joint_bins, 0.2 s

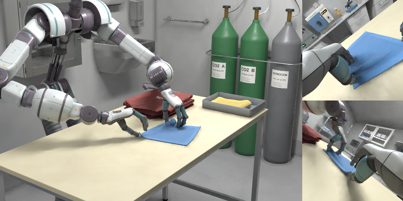R joints 57 62 -61 102 30 7 30, 722 -217 38, 50 44 -75, 56 50 67, 29, tips 21 33 154, 30 83 154, 6 82 154. L joints 72 26 -63 97 23 -77 56, 771 -5 23, 2 0 -100, -100 8 -2, 54, tips 21 -20 154, 30 -95 155, 6 -95 155. Torso joints 471. Base. Camera 1875 -1728 764, -56 78 -29, 81 58 0

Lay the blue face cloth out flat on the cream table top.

125 131 130 130 128 130 128 62 128 128 128 128 128 128 128 128 128 128 128 128 128 128 128 128 112 128 127 127 128 128 128 128 128 128 128 128 128 128
